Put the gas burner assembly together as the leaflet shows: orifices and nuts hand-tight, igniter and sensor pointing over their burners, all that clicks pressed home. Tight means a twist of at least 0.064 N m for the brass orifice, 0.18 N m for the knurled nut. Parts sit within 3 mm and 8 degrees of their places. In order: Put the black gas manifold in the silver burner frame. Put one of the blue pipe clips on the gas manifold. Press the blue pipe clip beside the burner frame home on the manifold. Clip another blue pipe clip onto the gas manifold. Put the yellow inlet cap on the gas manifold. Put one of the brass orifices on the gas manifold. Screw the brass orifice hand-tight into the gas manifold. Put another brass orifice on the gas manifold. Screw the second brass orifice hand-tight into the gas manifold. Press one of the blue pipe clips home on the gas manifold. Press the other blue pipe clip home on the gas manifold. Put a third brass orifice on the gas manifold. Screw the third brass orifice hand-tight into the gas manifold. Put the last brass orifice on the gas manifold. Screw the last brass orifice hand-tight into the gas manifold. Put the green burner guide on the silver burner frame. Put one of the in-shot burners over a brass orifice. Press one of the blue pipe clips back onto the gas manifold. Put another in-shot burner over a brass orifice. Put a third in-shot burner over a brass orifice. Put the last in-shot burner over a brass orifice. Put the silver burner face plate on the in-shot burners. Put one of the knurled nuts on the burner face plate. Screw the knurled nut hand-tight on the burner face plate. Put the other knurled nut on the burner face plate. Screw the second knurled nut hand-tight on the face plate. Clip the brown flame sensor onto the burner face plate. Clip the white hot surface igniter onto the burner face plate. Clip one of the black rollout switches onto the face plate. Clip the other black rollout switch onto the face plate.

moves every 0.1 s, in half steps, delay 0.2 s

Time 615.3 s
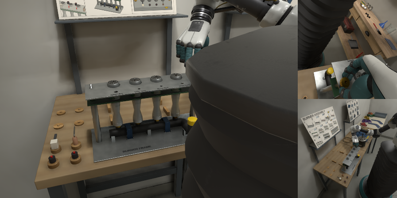C526 R533548397500600500449500414021t516527624i524564626m506564625r490540566l478539560e598518366

R501498496501618501500t502518495i499491497m499493497
R498496496501616501500t503515495m500492497r500500497l501500497
R496496496501612501500t504515496i498490497m500491497r500500497
R494496497500608503500r500500497l501500498
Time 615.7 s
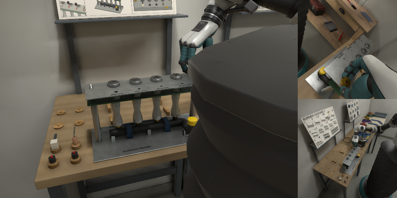C526 R534549397501600500409501459018t514531624i524563625m506564625r490540563l479539557e618511364

R496496496501604501500i498490497r500500497l500500498
R497496497501598501500t504516495l500500498
R497496497500594500500r500501497l500500498
R496496499501592499500
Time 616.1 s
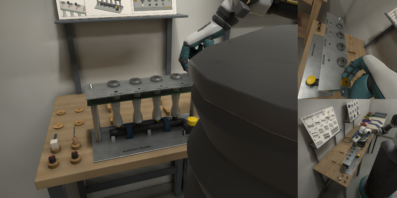C526 R533549396500600500404500529017t514530624i524562625m506563625r490540560l479539555e624516350

R497496497501582499500t503511497i499494498m500495498r500500499
R497496497501550499500t500503500i500499500m500499500r500499501l500500501
R499496499501508499500t500498500i500502500m500502500
R500498500501462499500t501496500i500504500m500503500r500500501
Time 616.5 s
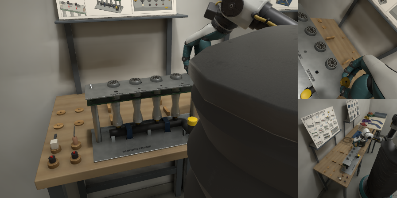C526 R533548396499600500438500578018t514530624i524563625m506563625r491541558l479539553e601533327

R500498500500430500500
R499498499499414499500m500502500
R497496497499408499500i500502500r500500502l500500502
R497496497500408500500m500501500l501499502
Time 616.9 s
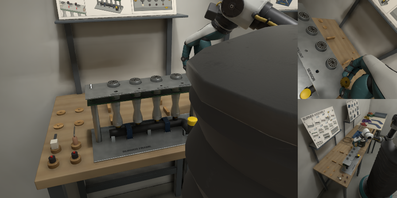C526 R533548396500600501432499573024t514527624i524565625m506566625r491540559l479539554e608530332

R497496497499420501500t501504500i499495500m500495500r499500507l500500505
R496498499499454501500i499495500m500495500
R494498497499494501500t500504500i500498500m501500500
R497500497499538501500t500499500i500498499m500499499
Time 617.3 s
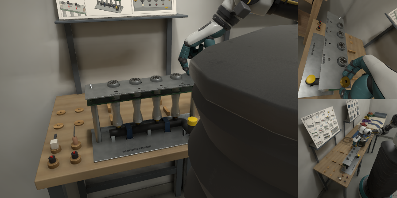C526 R534548396501600501401501516025t515527624i524567625m506567625r491540562l479539556e625512355

R497498497499570501500t501507498i499496499m500496499r500501499
R497498497500586500500t502515496i499493498m499492497r500500497l501500497
R497498497501592499500t502518495i499491498m500490497
R496498499501592499500r500500497
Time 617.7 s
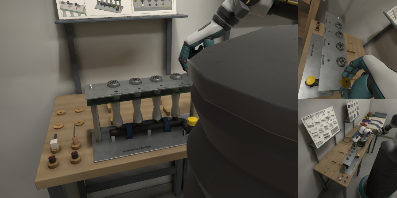C526 R533548396500600500405500531021t515529624i524564625m506565625r490540566l478539559e624516350

R496498499501582499500i498491498r500500497l501501498
R499498499501552499500m499490496l501501498
R499498499t504517495r500500497l500500498
Rl500500498
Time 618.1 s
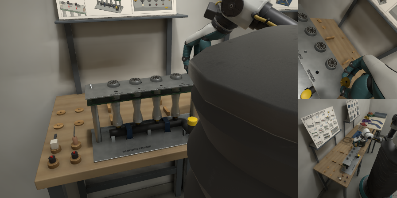C526 R533548396499600500438499579017t513530624i524562625m507564625r490540562l479540556e600533326

R499498499499500499500r500501497l500500498
R499498499
Rm500491496r500501498l500501498
Rt503515495i499492497m500492496
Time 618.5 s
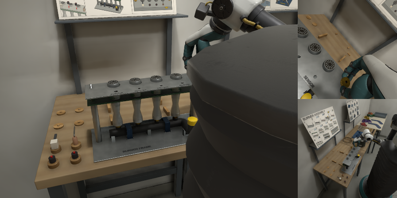C526 R533548396500600501445499584017t514530624i524563626m506563625r490540559l479540553e595534323

Rt501507498i499497499m500496499l500501500
Rt500499500i500501500m500501500r500500501l500499501
Rt500498500i500503500m500503500l500499501
Rt500496500i500504500m500504500
Rt501493500i500509500m500507500r500500502l500500502
Ri500507500m500505500l500500503
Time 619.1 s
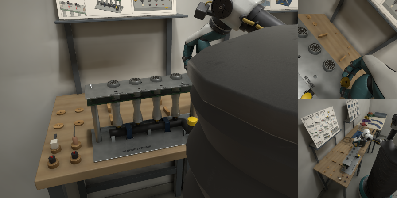C526 R533548396500600500445500584021t514529624i524565626m506566625r490541558l478540552e595534323

Ri500503500r500501504
Rt500499500r500500504
Rl501500502
Rr500500502
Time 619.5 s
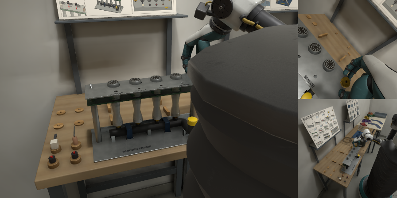C526 R533548396500600500445500584034t515522624i524572626m506572625r490541561l478540555e595534323

Rr500500502
Rl500500502
hold
R497496500500490500500r500499501
R499498501500460500500l500499501
R500498500500430500500
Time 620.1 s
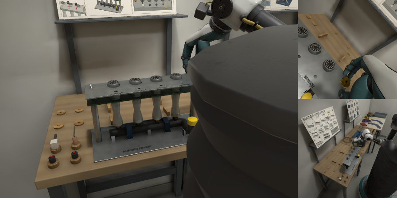C526 R533548396500600500445500584034t515522624i524571626m506572625r490541565l478540558e595534323

R501498499500412500500
R500496497500406500500
R497496497499404501500
R494498497499400501500
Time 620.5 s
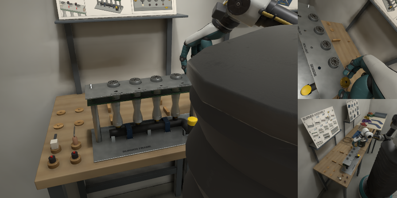C526 R533548397501600500418500557034t515522624i524571626m506572625r490540566l478539559e614526338

R494498497499398501500
R496496499499394501500
R497496500499390501500
R497496500499384501500t500502500i500498500m500499500
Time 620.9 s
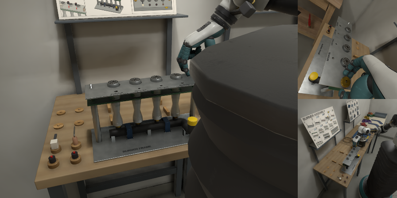C526 R534549396501600501400501495034t515522624i524571626m506572625r490540566l478539559e625510359

R496496499499380501500t501512498i499493498m500494498r500500499l501500499
R494496497497398500500t500503500i500497500m500497500r499500500l501500500
R494496497499438499500t501507499i500496499m500496499r500500499
Rt501515496i499492498m500493498r500500498l500501498
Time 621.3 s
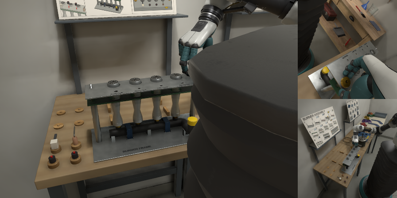C526 R534549397500600501430501429028t515525624i524569625m506570625r490540566l479539559e607515366

Rt500498501i500502501m500501501r500500501l500500501
Rt499495501i500503501m500498502
Rt500506499i500498500m500499500r500500501l500500501
Rt502521494i499489497m500490496r500500497l500500498
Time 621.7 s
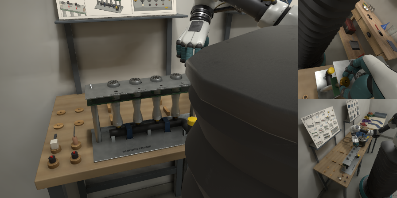C526 R533548397500600500452500412020t516530623i523565625m506565624r490540565l479540558e597518366

Rt503527491i499486496m499488495l501500497
Rt502522492i499491497m499491496r500500497
Rt502524491i498490497m500490496r500500497l501501497
Rt503527489i498488496m500489495r500500497
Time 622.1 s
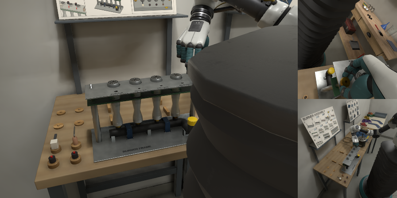C526 R533549397500600500452500412017t515531624i524563625m506563624r490540564l479539558e596518366

Rt503528488m500488494r500500497l500500498
Rr500500497l500500498
R498496496499502501500m500488495l500500498
R498496496500522500500i498487496r500501498l500501498
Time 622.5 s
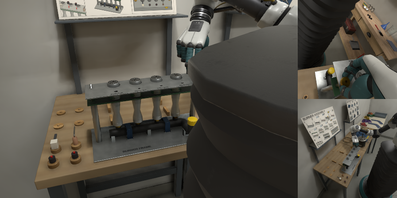C526 R533549397500600500452500412017t515531624i524563625m506563624r490540561l479540555e596518366

R498496496500544500500
R500496494500558500500
R500496494501562501500r500501499l500501499
R497496494501562501500
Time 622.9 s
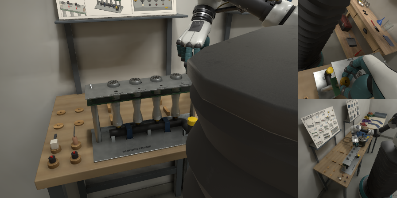C526 R533548397501600500441500420017t515531624i524563625m507563624r490540558l479541552e601517366

R497496494500562500500
R497496497499562501500t505528488r499501499
R497496497500562503500
R497496497501562501500
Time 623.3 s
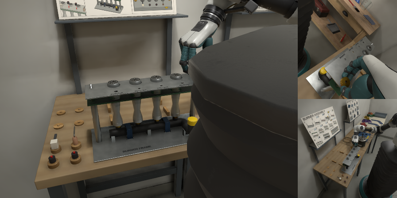C526 R533548397501600500413501450017t514531623i524562625m507563624r490541557l478542551e615512365

R496496496501562501500
R496496496500562500500
R497496497500562500500
R497496497500564500500t506528488i497488495m499487494r500501499
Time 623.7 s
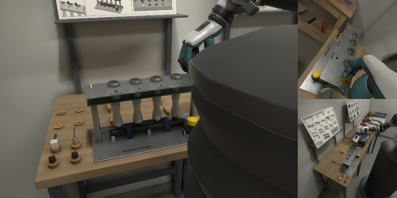C526 R534548397500600500401500489016t514531623i524562625m507563625r490542556l478542551e625508361

R497496497501562499500
R497496497501562499500
R496496499501560499500
R497496497501544499500
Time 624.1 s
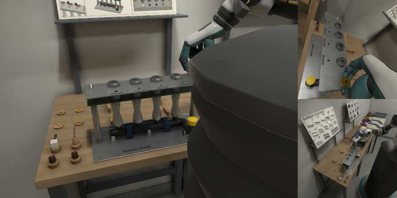C526 R534548396500600499405500530017t514532623i524563625m506564625r490543556l478542551e624515351

Rt508528488
hold
hold
Rt505516495i499493498m499492497
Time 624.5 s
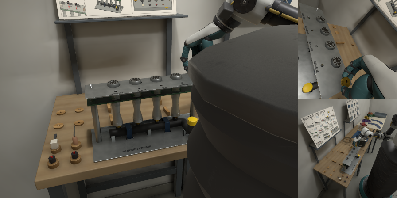C526 R533548396500600500417500556017t513532623i524563624m506564625r490543556l478542551e615525339

Rt499502500i500499500m500499500
Rt499498500i500502500m500502500
Rt499497500i500504500m500504500
Rt501493500i500507500m500507500r500499502l500499501
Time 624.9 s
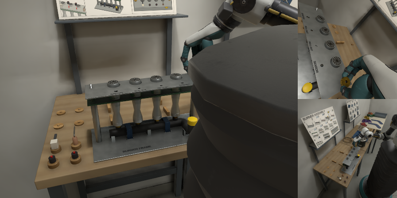C526 R533548396500600500417500555018t513531624i524564625m506565625r490543556l478542551e615525339

Rt502492500i500507500r500499504l501498503
Rt502495500i500503500m500502500r500498507l501498505
Rl500499503
Rt501500501i500500501
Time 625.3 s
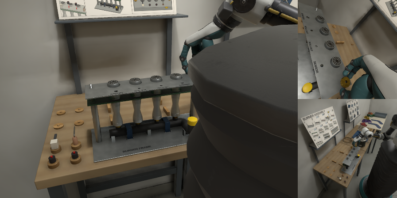C526 R534548396500600500417500556032t513524624i524571625m506572625r490542558l478541552e615525339

Rr500500502l500500502
Rr500500502
Rr500500502
Rr500500502l501500502
hold
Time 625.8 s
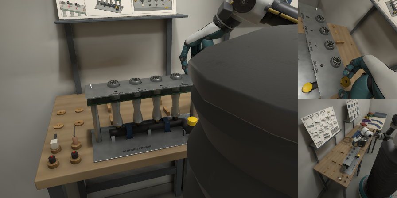C526 R534548396500600500417500556034t515522625i524572626m506571625r490540564l478539557e615525339

hold
R497498500l500500501
R494498500
hold
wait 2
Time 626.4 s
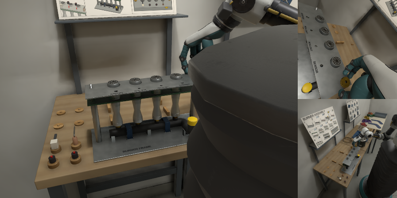C526 R533548396500600500417500556034t515522625i524572626m506571625r490540566l479539559e615526339

R497498500500470500500
R497498500500440500500t500501500i500499500
R499498501500422500500t501508498i499495499m500497499r500500499l500500499
R499498501499424501500t500503500i500497500m500497500r500500501l501500500
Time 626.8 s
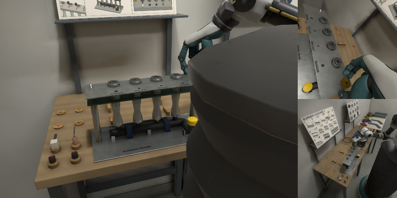C526 R533548396500600500411500546034t515522625i524572626m506571625r490540566l479539559e616524341

R497496500499448501500t500509498i499495499m500496499r500500499l500500499
Rt501516496i499491498m500493498r500500497l500500497
Rt500497501i500501500m500500501r500500501l500500501
Rm500498502r500500501
